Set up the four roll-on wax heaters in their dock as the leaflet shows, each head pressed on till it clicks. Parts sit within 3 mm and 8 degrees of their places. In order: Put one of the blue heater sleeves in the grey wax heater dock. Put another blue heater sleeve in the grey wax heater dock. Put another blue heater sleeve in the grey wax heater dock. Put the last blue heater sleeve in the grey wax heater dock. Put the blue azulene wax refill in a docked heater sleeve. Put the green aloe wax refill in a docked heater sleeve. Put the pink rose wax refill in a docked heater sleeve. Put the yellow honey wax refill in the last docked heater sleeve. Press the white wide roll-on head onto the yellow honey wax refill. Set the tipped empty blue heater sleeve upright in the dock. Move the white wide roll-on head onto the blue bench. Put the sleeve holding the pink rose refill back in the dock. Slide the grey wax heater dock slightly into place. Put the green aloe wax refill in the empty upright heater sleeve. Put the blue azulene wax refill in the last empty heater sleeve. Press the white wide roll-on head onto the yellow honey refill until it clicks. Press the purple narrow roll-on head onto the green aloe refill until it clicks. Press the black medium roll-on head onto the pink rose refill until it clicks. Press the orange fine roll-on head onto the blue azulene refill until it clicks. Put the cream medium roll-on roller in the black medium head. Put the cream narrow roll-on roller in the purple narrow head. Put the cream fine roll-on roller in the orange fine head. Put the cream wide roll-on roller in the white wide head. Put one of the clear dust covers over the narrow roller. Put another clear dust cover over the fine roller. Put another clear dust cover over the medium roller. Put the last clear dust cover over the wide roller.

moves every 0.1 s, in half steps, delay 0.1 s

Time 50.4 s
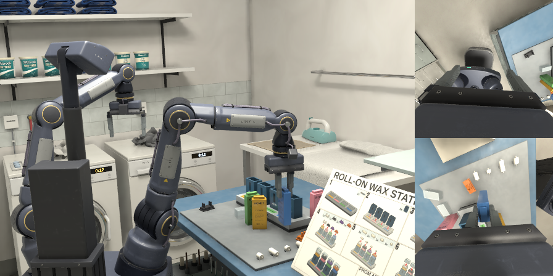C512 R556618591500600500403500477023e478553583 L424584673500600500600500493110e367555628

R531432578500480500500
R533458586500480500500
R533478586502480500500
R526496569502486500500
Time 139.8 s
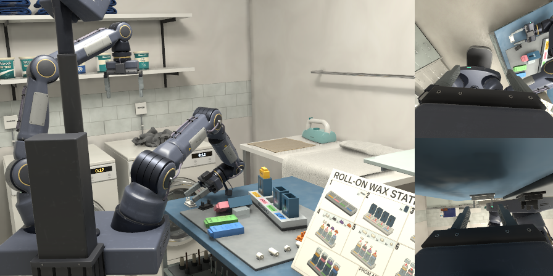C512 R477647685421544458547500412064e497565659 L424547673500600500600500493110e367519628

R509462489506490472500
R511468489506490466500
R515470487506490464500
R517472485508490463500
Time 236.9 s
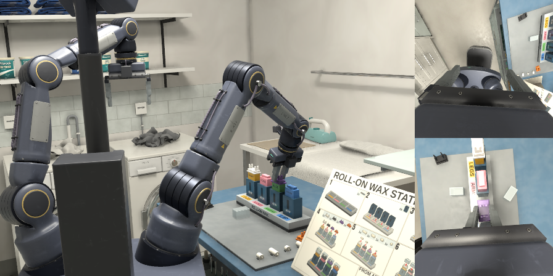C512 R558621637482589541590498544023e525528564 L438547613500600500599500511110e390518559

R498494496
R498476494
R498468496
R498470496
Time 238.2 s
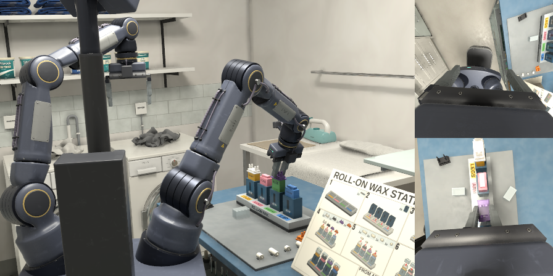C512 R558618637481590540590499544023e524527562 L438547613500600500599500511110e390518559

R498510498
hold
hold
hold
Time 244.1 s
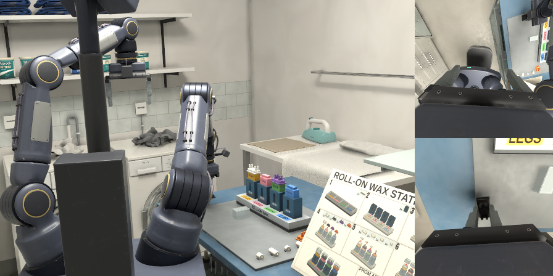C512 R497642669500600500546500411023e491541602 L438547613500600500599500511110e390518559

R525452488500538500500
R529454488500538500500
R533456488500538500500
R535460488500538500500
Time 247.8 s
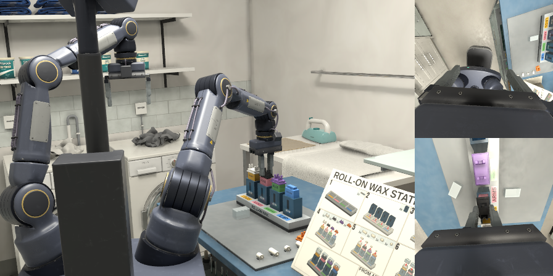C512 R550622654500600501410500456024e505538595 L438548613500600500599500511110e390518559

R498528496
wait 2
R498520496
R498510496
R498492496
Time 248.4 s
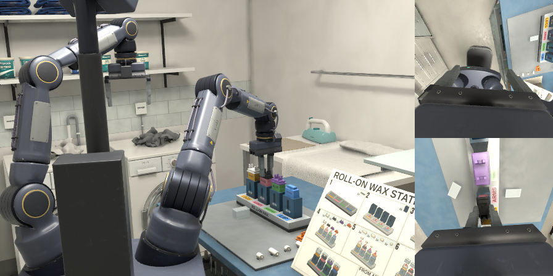C512 R550622654500600501410500456023e505537595 L438548613500600500599500511110e390519559

R498476496
R498466496
R496472496
R498484496
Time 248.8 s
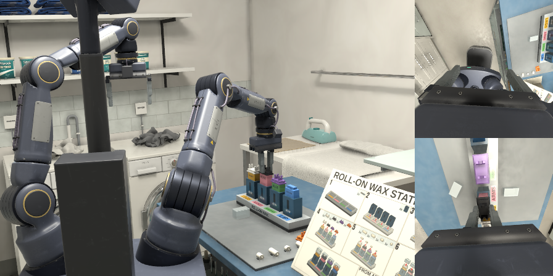C512 R549618654500600500410500456023e504536593 L438547613500600500599500511110e390519559

hold
hold
R498506498
R498518498
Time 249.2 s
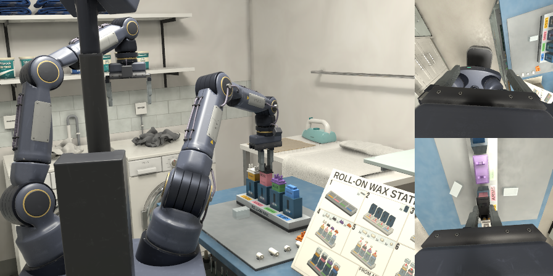C512 R550617654499600500410500456023e505536593 L438547613500600500599500511110e390519559

R496522498
R496520498500500500511
hold
hold
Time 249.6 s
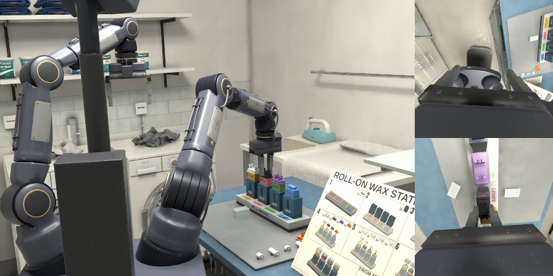C512 R549622654499600500410499456023e505537595 L438547613500600500599500511110e390518559

R498498498
hold
hold
hold
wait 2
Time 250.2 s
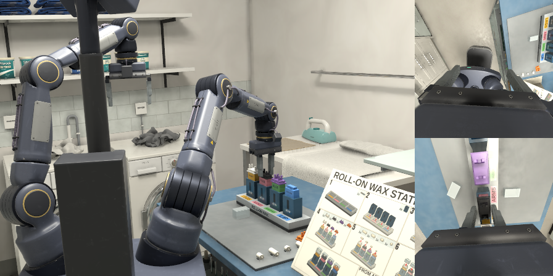C512 R549622654499600500410499456034e505537595 L438547613500600500599500511110e390518559

hold
R498486496
R500472496
R500454498
R498442496
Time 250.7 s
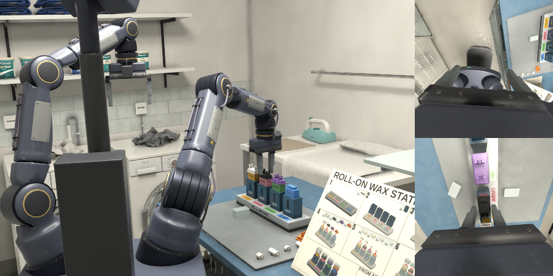C512 R549619654499600500410500456034e505536594 L438547613500600500599500511110e390518559

R501444482
R508454463498498498497
R518470437496496498500
R525486412496496496500
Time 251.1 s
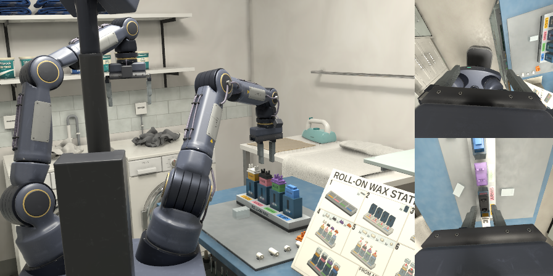C512 R550608650500600500411500455034e504532589 L438547613500600500599500511110e390518559

R526498402496494496500
R528508396494492496500
R530518398494492496500
R530526398494494496500
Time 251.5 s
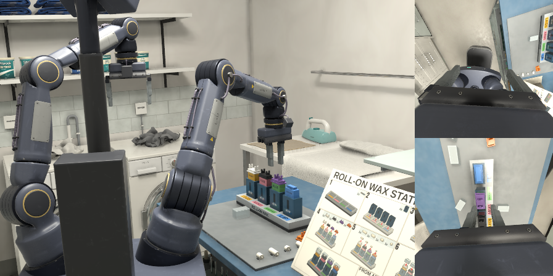C512 R558608628503600496413500451031e507524574 L438547613500600500599500511110e390519559

R528532400494494496500
R528536402494492496500
R526542404494492496500
R527548408494494496500
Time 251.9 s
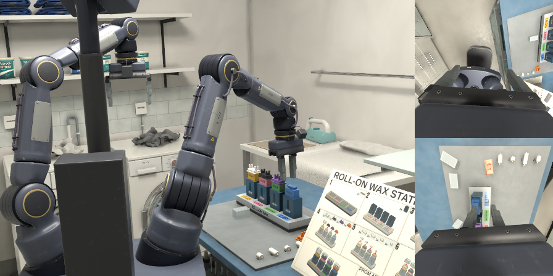C512 R564616607506600492416500446031e509521565 L438547613500600500599500511110e390519559

R525556414494494496500
R521564421494492496500
R518574435494494496500
R513580449496494496500
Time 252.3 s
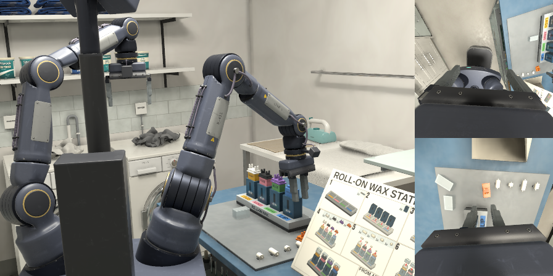C512 R569627591508599488418500442031e512522565 L438547613500600500599500511110e390519559

R506572472
R501560488
R500542494500500498500
R498524498
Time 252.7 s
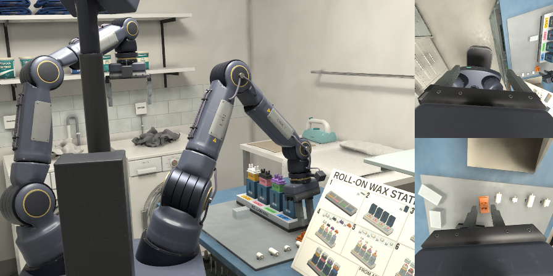C512 R572645584510599486420500440031e517528575 L438547613500600500599500511110e390519559

R498510500500500500500
R498502498
hold
hold
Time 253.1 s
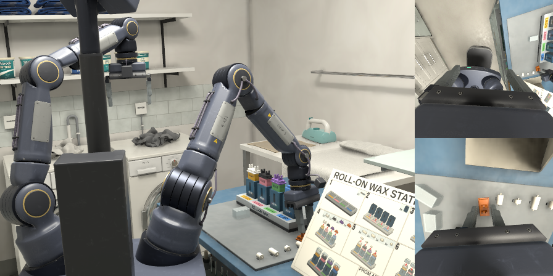C512 R571647584510598486420500440031e518529576 L438547613500600500599500511110e390519559

hold
R498504498
R498512500500502500500
R498522500
R498528500500502500500
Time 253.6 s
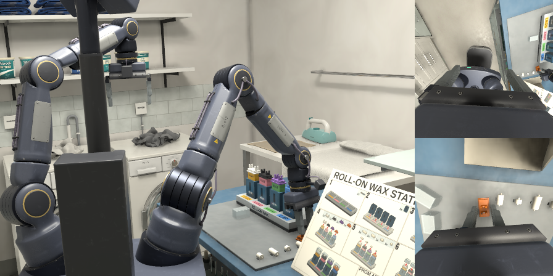C512 R571650585510598486419500441031e519531578 L438547613500600500599500511110e390519559

R498524498
R498514498500502498488
R498506498
hold
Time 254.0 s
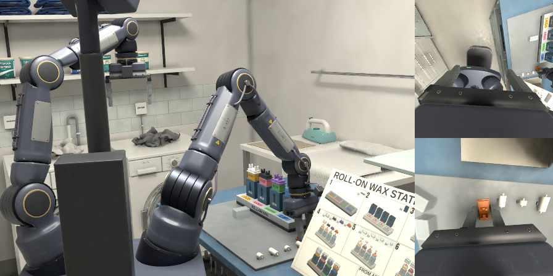C512 R571654585511598485419500442031e520533581 L438547613500600500599500511110e390519559

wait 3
R498498498500500500494
hold
hold
R500486498
R498472498
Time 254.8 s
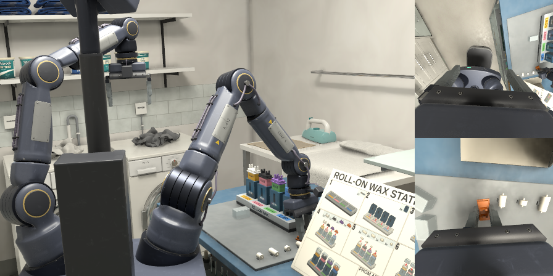C512 R571654585510598485419500442023e520533581 L438547613500600500599500511110e390519559

R498446502502504500500
R498426504500506500500
R497408510500506500500
R495398520500508500500
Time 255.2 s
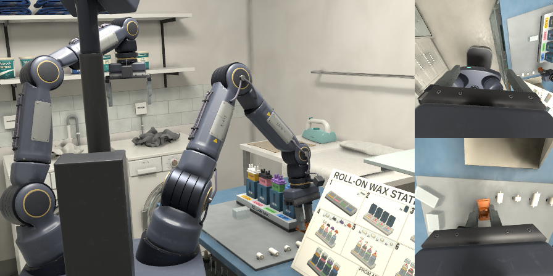C512 R571641586510598486417500444023e514526572 L438547613500600500599500511110e390519559

R494398530500510500500
R493402543500508500500
R491414559498508500500
R488428573498510500500
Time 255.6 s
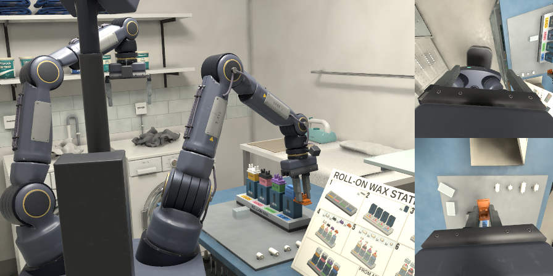C512 R570620594509599486414501449023e509521565 L438547613500600500599500511110e390519559

R485448587500510500500
R485474589500508500500
R488504573
R491524551502502500500
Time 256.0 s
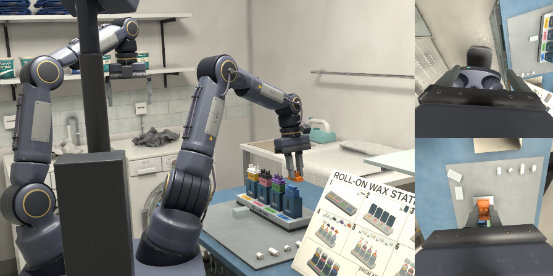C512 R568611612508598484411500455023e507525576 L438547613500600500599500511110e390519559

R495526522
R498522506
R498512498
R498502498500500500500
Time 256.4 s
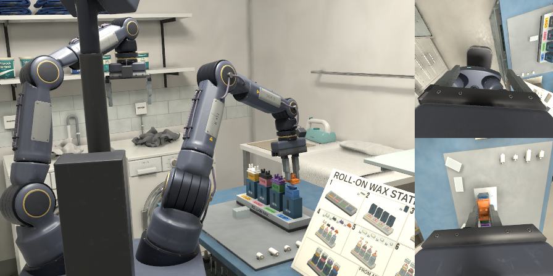C512 R567616617508598484410500456023e507527580 L438547613500600500599500511110e390518559

hold
hold
hold
R498504496
R498512496
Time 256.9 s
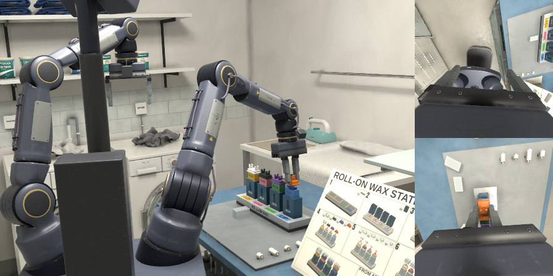C512 R567617617508598484410500456023e507527580 L438547613500600500599500511110e390519559

R498518498
R500520498
R500524498
R498530496
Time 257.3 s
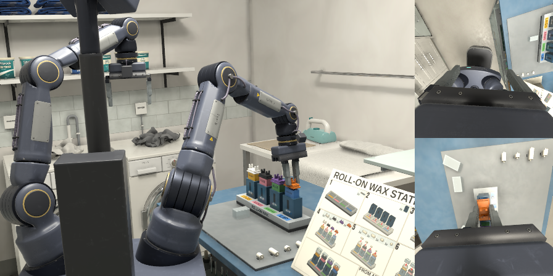C512 R567620617508598485410500456023e507528582 L438547613500600500599500511110e390518559

R498534496
R500530496
R498530494
R498530494
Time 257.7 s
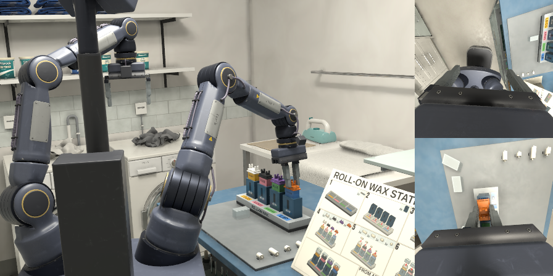C512 R567622617509598485410501456023e508529583 L438547613500600500599500511110e390518559

hold
hold
R498520496
R498510496
R498494496
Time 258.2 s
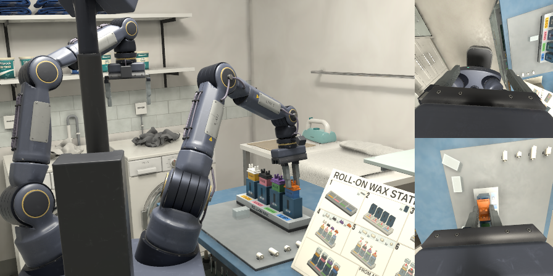C512 R567622617509598485410501456023e507529583 L438548613500600500599500511110e390519559

R496476496
R496466496
R496470496
hold
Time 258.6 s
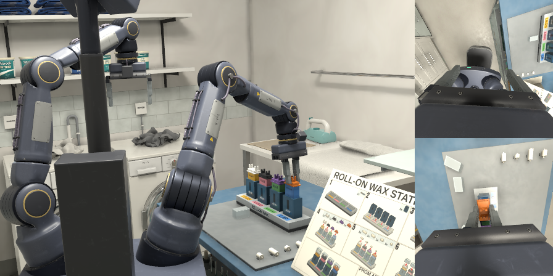C512 R567618617508598485410501456023e507528581 L439547613500600500599500511110e390519559

hold
R498498498500500502500
hold
hold
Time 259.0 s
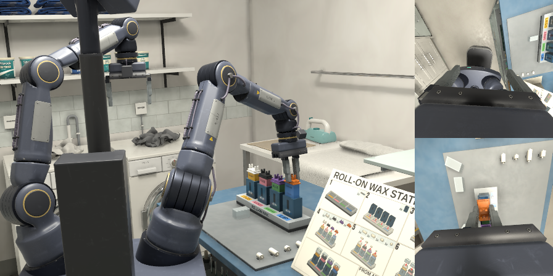C512 R567617617508598485410500456023e507527580 L439547613500600500599500511110e390519559

hold
R496508496
R498518496
R498520498
R498518498500500502511
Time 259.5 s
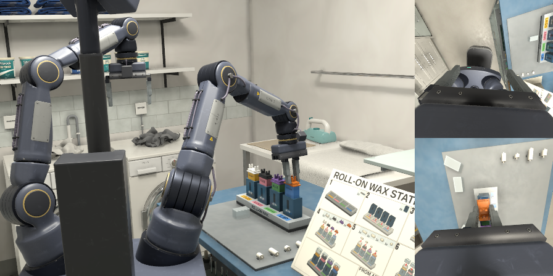C512 R567619617508599485410501456023e507528581 L438547613500600500599500511110e390519559

R498510498
R498502498500500500500
hold
hold
